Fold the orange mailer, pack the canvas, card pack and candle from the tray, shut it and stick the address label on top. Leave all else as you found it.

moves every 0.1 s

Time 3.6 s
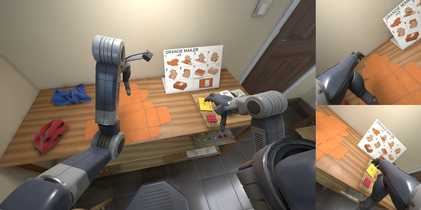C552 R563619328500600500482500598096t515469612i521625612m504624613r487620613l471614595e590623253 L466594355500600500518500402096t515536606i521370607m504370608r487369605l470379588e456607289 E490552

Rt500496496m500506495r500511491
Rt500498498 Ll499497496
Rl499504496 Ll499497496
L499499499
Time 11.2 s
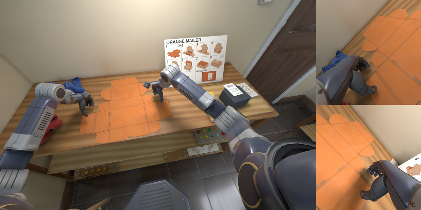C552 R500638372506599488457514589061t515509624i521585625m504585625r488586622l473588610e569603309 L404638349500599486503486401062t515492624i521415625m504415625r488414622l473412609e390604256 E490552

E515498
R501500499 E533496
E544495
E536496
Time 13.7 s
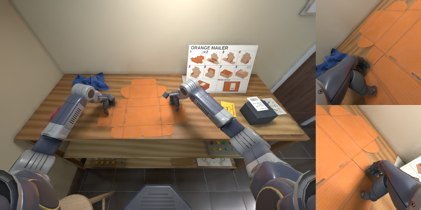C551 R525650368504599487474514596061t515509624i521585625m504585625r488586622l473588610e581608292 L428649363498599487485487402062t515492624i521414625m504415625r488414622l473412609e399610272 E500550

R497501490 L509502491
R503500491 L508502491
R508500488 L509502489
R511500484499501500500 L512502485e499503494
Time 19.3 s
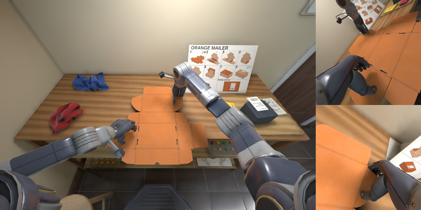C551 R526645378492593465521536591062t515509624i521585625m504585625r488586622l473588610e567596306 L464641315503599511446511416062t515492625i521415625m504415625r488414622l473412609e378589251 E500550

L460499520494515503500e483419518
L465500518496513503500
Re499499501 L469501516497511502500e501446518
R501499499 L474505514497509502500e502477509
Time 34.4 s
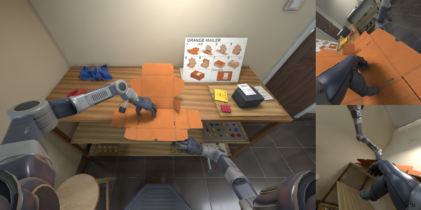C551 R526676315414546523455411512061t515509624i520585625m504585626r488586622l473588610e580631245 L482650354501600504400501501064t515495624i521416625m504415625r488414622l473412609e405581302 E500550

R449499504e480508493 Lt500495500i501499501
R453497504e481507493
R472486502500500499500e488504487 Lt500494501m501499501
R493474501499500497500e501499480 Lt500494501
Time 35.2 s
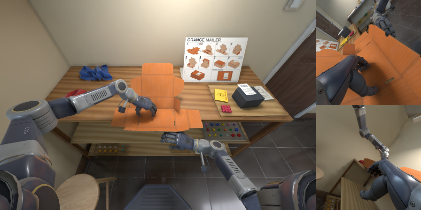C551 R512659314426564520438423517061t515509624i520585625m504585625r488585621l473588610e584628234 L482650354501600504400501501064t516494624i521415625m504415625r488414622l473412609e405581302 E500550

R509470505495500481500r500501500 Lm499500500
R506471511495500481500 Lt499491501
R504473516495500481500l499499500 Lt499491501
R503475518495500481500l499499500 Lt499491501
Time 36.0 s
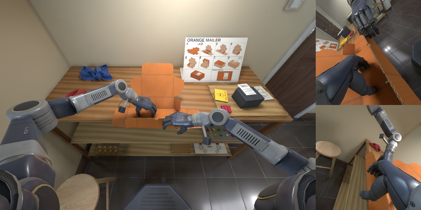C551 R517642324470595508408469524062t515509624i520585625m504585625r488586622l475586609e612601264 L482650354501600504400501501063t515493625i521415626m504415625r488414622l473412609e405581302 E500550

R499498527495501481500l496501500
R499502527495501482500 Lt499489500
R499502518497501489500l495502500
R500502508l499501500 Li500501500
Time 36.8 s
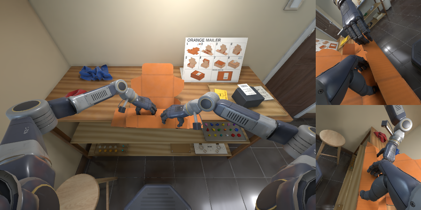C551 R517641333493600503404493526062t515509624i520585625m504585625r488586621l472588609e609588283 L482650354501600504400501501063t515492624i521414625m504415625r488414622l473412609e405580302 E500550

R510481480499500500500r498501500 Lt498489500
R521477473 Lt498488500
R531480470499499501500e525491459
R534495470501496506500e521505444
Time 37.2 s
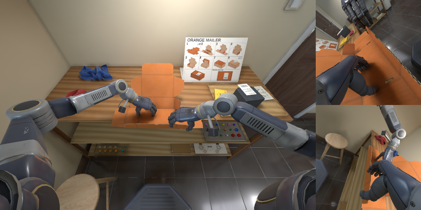C551 R526632322493600503404492525062t515509624i520585625m504585625r486586621l472588609e617584272 L482650354501600504400501501063t515493624i521414625m504415625r488414622l473412609e405580302 E500550

R532511473503492511500r501500500 Li500504501
R530518475505490513500 Lt498487500
R529519476506489514500
R526520481505490514500
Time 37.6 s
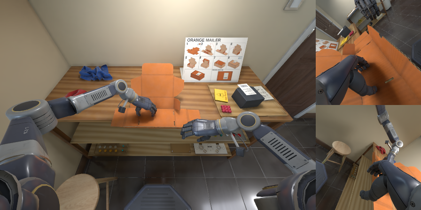C551 R539637311474596509404474511062t515509624i520585625m504585625r487586621l472588609e618596243 L482650354501600504400501501063t515493624i521414625m504415625r488414622l473412609e405580302 E500550

R522523487505491515500r500499500
R514528499505494516500 Lt499486500i501504500
R506532512504496516500e481527502 Li501505500
R501533521503497515500e482525518
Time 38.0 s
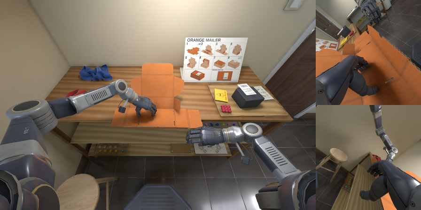C551 R544650311449585513414449498062t515509624i520585625m504585625r487585621l472588609e610608235 L482650354501600504400501501063t515493624i521414625m504415625r488414622l473412609e405580302 E500550

R500529527503498513500e484521526
R498513531502499505500e494508530 Lt499485500i501505501m499500500
R498497534500500496500e505494532
R496486534497501489500e513483534
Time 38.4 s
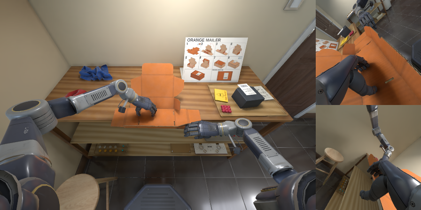C551 R544653323445583514416445496062t515509624i520585625m504585625r487585621l473588609e607612247 L482650354501600504400501501063t515493624i521414625m504415625r488414622l473412609e405580302 E500550

R493482531494501485500e515476537 Lt498484500
R488481528493499485500l499500500e512472542
R484484525493497487500e506471547 Li501506500
R475488519494492491500 Lt498484499
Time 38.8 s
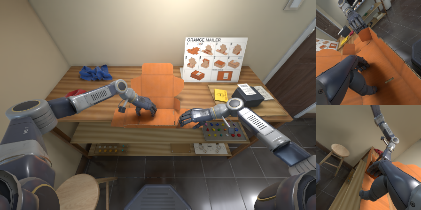C551 R539646333464593503407464497063t518508624i520585625m504585625r487584621l473587609e612600265 L482650354501600504400501500063t515493625i521414625m504415625r488414622l473412609e405580302 E500550

R472491511495488495500r500501500
R488487501497493495500m500501501 Lt498483499
R510479493500501493500m500502501
R516471486501506492500i501500501e522475482 Lm501500500
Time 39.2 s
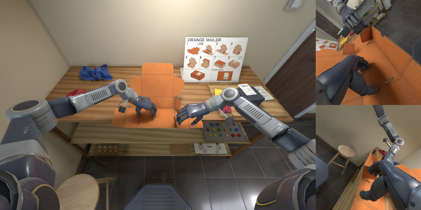C551 R537638332472596498404472493061t516508624i521585625m504585626r487585621l472587609e612593274 L482650354501600504400501500063t516493624i521414625m504415625r488414622l473412609e405580302 E500550

R510468486501507491500 Lt497483499i500507501
R497471505500506490500
R485476527499504490500 Lt497482499
R479480539499502490500e483470546
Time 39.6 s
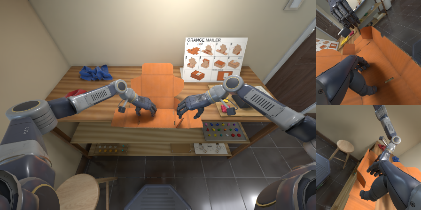C551 R536627335485599500401485500062t516508624i521585626m504585626r487585621l472587609e615581278 L482650355501600504400501500063t515492624i521414626m505415625r488414622l473412609e405581302 E500550

R480484540500502492500e479473543 L498519499i501508500
R488490526500502495500 L498501498e498499499
R496497510 L499484498e494488499
R501500500501500500500 L501481499t499491499
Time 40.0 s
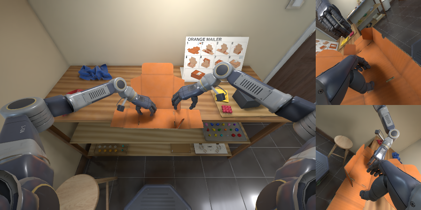C551 R531622344493600499400493502062t515508624i521585626m504585626r487585621l472587609e609572287 L482646352501600503400501502043t513476624i522421626m505415625r488414622l473412609e404577299 E500550

L501487497t502510501i500496500
R500499496 Lt502514501i499494500
L499499498t502512501
Lt501506500
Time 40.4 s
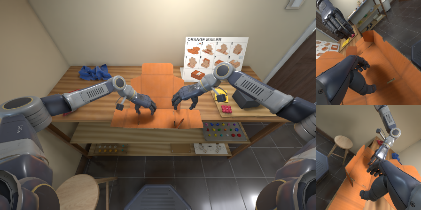C551 R531622344493600500400493502062t515508624i521585626m504585626r487585621l472587609e610573288 L481645352502600504400502502059t515489625i521416626m505415625r488414622l473412609e403576300 E500550

Li500499500
R500501499 Lt500502500
R500501499 L500500499t500501500
R500501499
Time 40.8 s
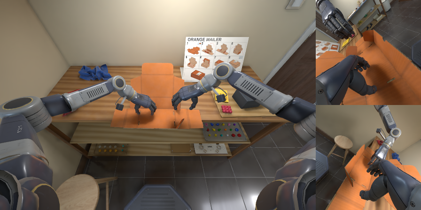C551 R531622344493600500400493502062t515508624i521585626m504585626r487585621l472587609e610573287 L481645352502600503400502502061t515491625i521415626m505415625r488414622l473412609e403576300 E500550

hold
hold
hold
L496481499t500509500i500491500m499491501r500491500l500495499
L491463498500499500500t500517499i500483499m499483500r500486500l500489496e490479497
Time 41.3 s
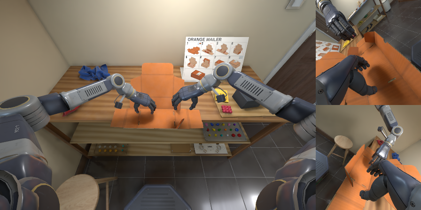C551 R531623344493600500400493502062t515508624i521585626m504585626r487585621l472587609e610573287 L481642352502600503400502502065t515493625i521413626m504413625r488412622l472411609e402575299 E500550

L483459495499492500500t500523497i500477496m500476498r500480498l500482491e482472491
R497500499 L476464492497485501500t500522493i500475491m500477493r500477493l500480488e477474484
R484501503501500499500 L473473490495480500500t501523489i500479488m500476486r500473486l498477482e476480479
R471502509501500498500 L474481490494478498500t502520485i500483488m500480485r500481488l497481483e477483477
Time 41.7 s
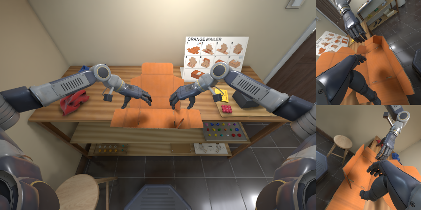C551 R528622345493600501400493502062t515508624i521585626m504585626r487585621l472587609e608572289 L472626350501600500402501482096t515522618i521383618m504383619r487383615l472386595e392563293 E500550

R464503511501500498500 L477489491493478496500t500514488i500487489
R464504511502500498500e475496524 L481494492491478495500m500494495r500493495
R467507510502500498500 L483496492490479495500
R471513508502500498500 L484496491491479494500
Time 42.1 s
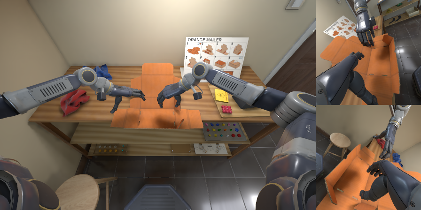C551 R512626350497600502400497502062t515508624i521585626m504585626r487585621l472587609e598572299 L462623345511599488415503447096t515536606i521370607m504370608r487369605l470376585e385559283 E500550

R480522505 L485497491491479494500
R489528502e488512506 L486498491491479493500
R496532501e492515502 L488500492492480492500e490498481
R499533500 L489502494492480491500e490501480
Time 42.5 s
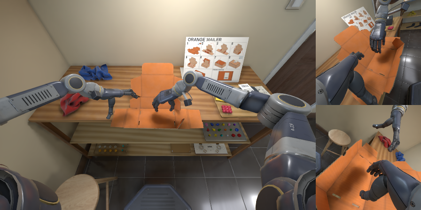C551 R508638352498600503400498502062t515508624i521585626m504585626r487585621l472587609e592576303 L457622342527594481436503423096t515536606i521370607m504370608r487369605l470376585e379558273 E500550

R501532499 L491505495493480489500e492507482
R501531499 L494507495494481487500e492511481
R500526499 L496509496495482487500e494517482
R500520499 L497510496495482486500e494521480
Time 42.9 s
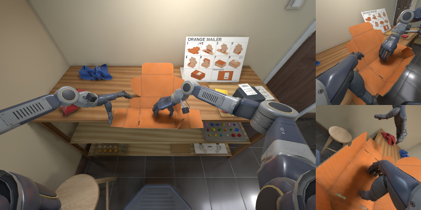C551 R507650352498600503400497502063t516507624i521585626m504585626r487585621l472587609e590584302 L455625341550585484462505408096t515536606i521370607m504370608r487369605l470376585e376562264 E500550

R501516499 L498511497495482485500e496521482
R503521498500500499500 L499513497496482485500
R503522498t499503501 L499514499496482486500
Ri500501500 L500515500496482485500
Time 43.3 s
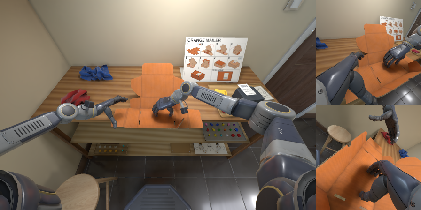C551 R507651354498600504400498502064t515506624i521584625m504585625r487585621l472587609e589584304 L455630341571571496489505401096t515536606i521370607m504370608r487369605l470376585e374572257 E500550

L500516501496482485500
Rt499504502 L499518501497482485500
Rt499505502m500501500 L499525503501483485500
Rt499506501i499502500 L500529505504485485500
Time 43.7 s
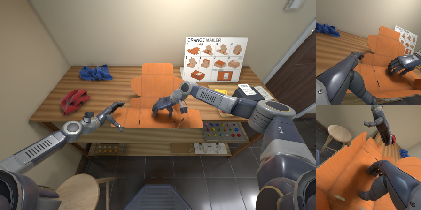C551 R507650354500600504400500503063t515506625i521584625m504585625r487585621l472587609e589584304 L455639342584552516517503401096t515536606i521370607m504370608r487369605l470376585e378590245 E500550

R505523499t499506501 L501519504503491491500
R505523499t500505500i500499500m500499500 L501507503
Rt501510500i500495501m500497500
Rt501516499i500492500m500496500 L501501503499500500500
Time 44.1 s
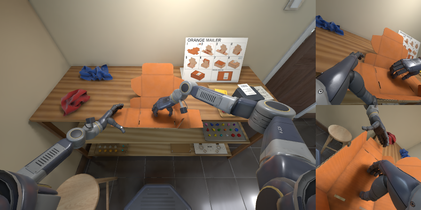C551 R507650354500600504400500502063t515506624i521584625m504585625r487585621l472587609e589584305 L455642343586547521522504403096t515536606i521370607m504370608r487369605l470376585e385603238 E500550

Rt501515500i500494501 L501500502
Rt500512500i500495500m500499500
Rt500509500i500496500m500501500
Rt500507500i500497500m500502500
Rt500506500i500498500 L502501503
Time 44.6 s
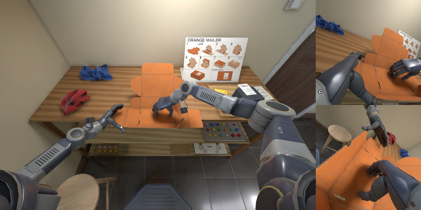C551 R507650354499600504400499502062t515506624i521584625m504582625r487585621l472587609e589584304 L455641343586547521522504403096t515536606i521370607m504370608r487369605l470376585e385603238 E500550

Rt500504500m500502500 L502501504
Rt500504501i500499501
Rm500502501
hold
hold
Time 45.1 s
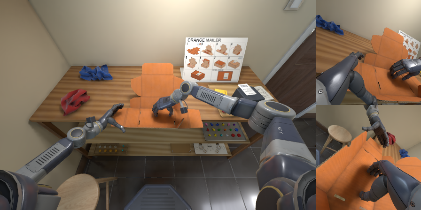C551 R507650354499600504400499502063t515506624i521584625m504583625r487585621l472587609e589584304 L455641343586547521522504403096t515536606i521370607m504370608r487369605l470376585e385603239 E500550

Rt500503500 L502507516501496497500
Rm500502500 L503512529502491493500
Ri500501500 L505507534501489495500
Rt500503501 L512503534500489499500t494499501
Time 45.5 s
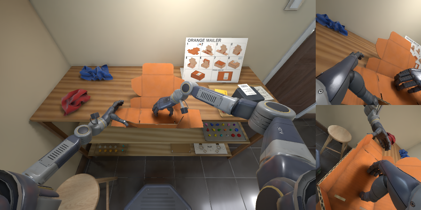C551 R507650354499600504400499502063t515506624i521584625m504584625r487585621l472587609e589584305 L455643353586541530532503405096t518537606i521370607m504370608r487369605l470376585e390609244 E500550

L520497534501488500500t496499500
L522496529501490500500e496485544
L517498522502500498500
L509501516502510497500
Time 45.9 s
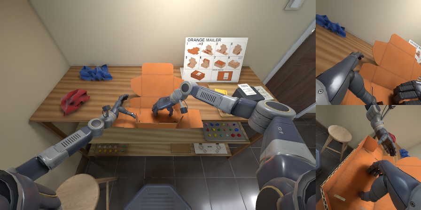C551 R507650354499600504400499502063t515506624i521584625m504584625r487585621l472587609e589584304 L463641365585538536538504408096t513537605i521370607m504370608r487369605l470376585e389606258 E500550

L504503512502515496500t501499501e536540491
L502505510502516495500e535533499
L502505507502516495500t502499501
L503502506502516495500t502499501
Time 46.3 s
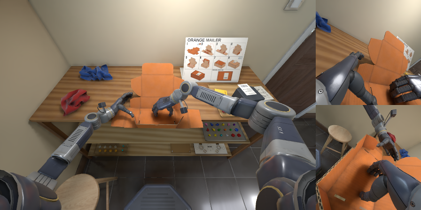C551 R507650354499600504400499502063t515506624i521584625m504584625r487585621l472587609e589584304 L464642367594531515514505401096t514536606i521370607m504370608r487369605l470376585e402619258 E500550

L504501503501516494500
L505500501500516494500t501500501
L505500500499516494500
L505500499500516494500
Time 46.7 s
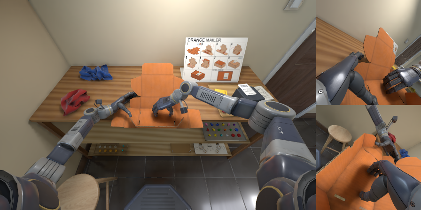C551 R507650354499600504400499502063t515506624i521584625m504584625r487585621l472587609e589584304 L466642366597523495493505400096t516536607i521370607m504370608r487369605l470376585e405617269 E500550

L504501498500516495500
L503501495500515497500t500500499
L504502488501508501500e496496502
L506504480503500504500e491507476
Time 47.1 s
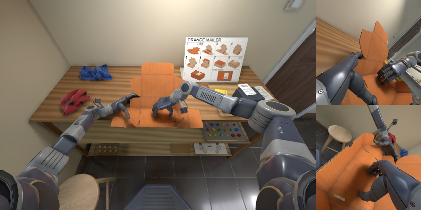C551 R507650353499600504400499502063t515506624i521584625m504584625r487585621l472587609e589584304 L468642361595520477475507403096t516536606i521370606m504370608r487369605l470376585e406614276 E500550

L507506477505494506500e492515460
L510508478506491508500t499499502e496517456
L514510483508490510500t497498502i500501501e500515461
L516513490509491513500t494498502i499503502e504513469
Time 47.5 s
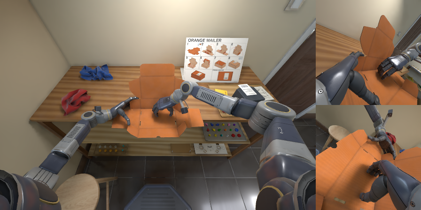C551 R508651354499600504400499502064t512503624i522581624m504583625r487585621l472587609e590584304 L468644354593534488483513402096t522538604i522368605m504370608r487369605l470376585e403618262 E500550

L517516495510491514500t492497503e507512474
L519517496510489513500t491496503i498504503e508513474
Rt504510501i499504501m500501500 L522513497507485510500t494496504
Rt504515500i499502501m500499500 L518507499505484507500t496498502
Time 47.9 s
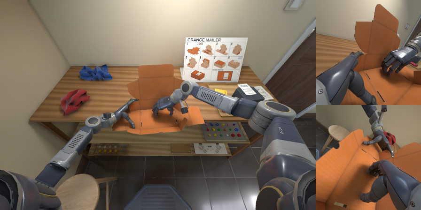C551 R507650354499600504400499502065t511502624i522580624m504584625r487585621l472587609e589584304 L472647353585552507495522402096t512534608i522369606m504369607r487369605l470376585e402620253 E500550

Rt504515500i499501501 L514506499502490504500t498500501i497504504
L509505500499497500500t500501499i497504503m500501501
Rt504512501i500501501 L507502501496501493500t502501499i498504503
R502522499t504510501i500502501m500500501 L507499500494503487500t503502499i498504503
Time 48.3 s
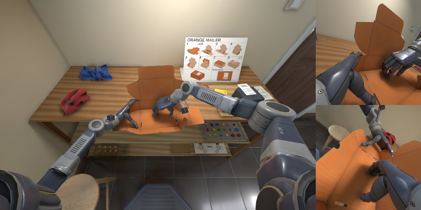C551 R507650354499600504400499502064t511503624i522581624m504583625r487585621l472587609e589584304 L473646353587548512502522402096t512534608i521371608m504369607r487369605l470376585e404622250 E500550

Rt504509501m500501500 L506498500493503484500t503502498m500501501
Rt504508501i499503501 L506497500493503483500
L506497501493503483500t502501499m500501502
Rt504508501 L506497501493503483500i500500499m500502502e510505504
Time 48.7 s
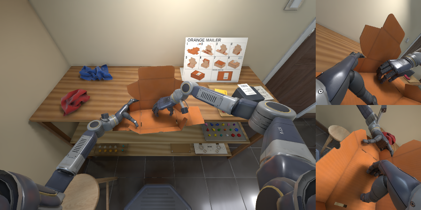C551 R507650354499600504400498502065t511502624i521580624m504584625r487585621l472587609e589584304 L474642353596527507503514401096t515536606i520373610m505369608r487369605l470376585e410626249 E500550

Rt504510501 L507497501494503482500i501499499m499502502e511505504
Rt504512501i500502501m500499500 L507499500494503483500i501497498
Rt505514501 L508507500496502489500r500501499
Rt505515501i500501501 L506513502
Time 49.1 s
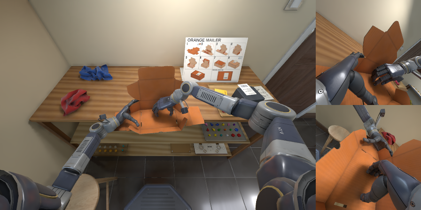C551 R507650354499600504400498502064t511502624i522580625m504583625r487585621l472587609e589584304 L476642352599510504503508400096t515536606i521371607m504370609r487370604l470376584e414628250 E500550

L502515502498501498500
Rt504513501i499501501 L500515501m500500499r500499500
Rt504512500 L500515502m500499499
Rt505511500i500502500 Lm500499499l499499498
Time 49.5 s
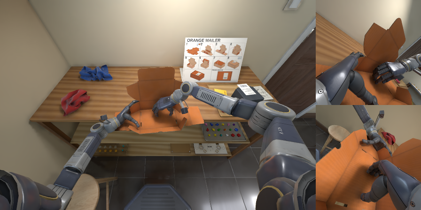C551 R507651354498600505400498502064t510503624i521581625m504583625r487585621l472587609e588585305 L476643353599513503502510401096t515536606i521370607m504370609r487369604l470376584e414628252 E500550

Rt505510501i500502501 Li500500499
Rt505508501m500501501 Ll499498497
Rt505507501i500502501m500501500 L499511503l499498497
Rt505507501 L499504503i501500500
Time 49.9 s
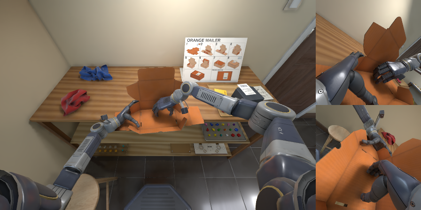C551 R507651354498600505400498502064t510503624i521581625m504584625r487585621l472587609e588585305 L476644353599514503502510400096t515536606i521370606m504370608r487369604l470376585e414628252 E500550

Rt505506501m500501500 L498497503497500495500l499498497
L494496505497499502500e489495499
L490498507497497511500e477487501
Rt504509501 L486500508497497516500l500498498
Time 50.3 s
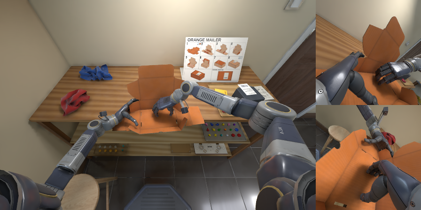C551 R507650354498600504400498502065t511502624i522580625m504584625r487585621l472587609e589584304 L473642354597525505504506400096t515536606i522370607m504370608r487369604l469376585e409625251 E500550

R502521499t504510501i499503501 L483500509496497517500i499500501
R502516499t504511501 L480501511495498516500
R502511499 L476500511496499515500
R502509498500502500500m500499500 L471498509497500513500
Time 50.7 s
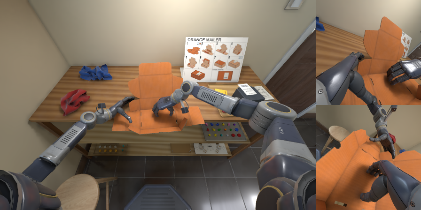C551 R507650353499600503400499502064t511504624i522581625m504584625r487585621l472587609e589584303 L463643357588547505505501400096t515536606i521370607m504370608r487369604l469375583e395613255 E500550

R501509497500504500500 L468496504498501511500e478473506
R501510497500506500500t504510500i499501500 L473498486500498510500e479477487
R501510497500507500500 L482500469501493509500
R501510496500506500500t505507500i499502500 L491502459502490507500
